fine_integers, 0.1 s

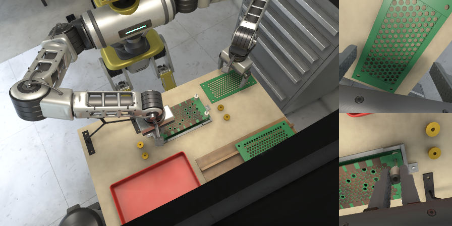R 411 -68 94, 0 0 -100, 0 -100 0, 15. L 309 299 63, 0 0 -100, -97 -25 0, 110. Base. Camera 705 -120 850, -41 14 -90, 43 90 -5
41123,-6764,9400,31415,-42,4,1473,30893,29898,6325,-24856,19183,-27,11000,0,0,0

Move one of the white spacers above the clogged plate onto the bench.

41124,-6763,11900,31405,-56,-15,23,31483,28738,9425,-26796,16362,-24,11000,-13,-1,4
